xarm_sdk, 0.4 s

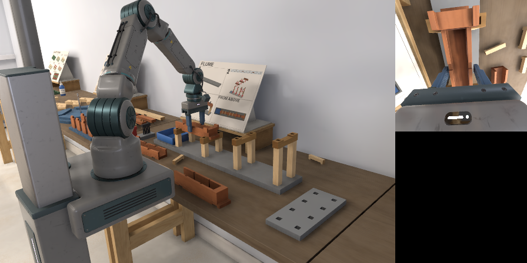R 536 199 118, 0 0 -100, -100 1 0, 60. Base. Camera -329 -837 548, 61 73 -32, 75 -66 -5
arm.set_servo_cartesian([535.8, 198.9, 117.6, 180.0, -0.1, -90.7])
arm.set_gripper_position(462)
base.move(0.0, 0.0, 0.0)

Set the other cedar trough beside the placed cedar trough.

arm.set_servo_cartesian([531.1, 203.9, 196.5, 180.0, 0.0, -85.2])
base.move(0.2, 0.0, 0.0)
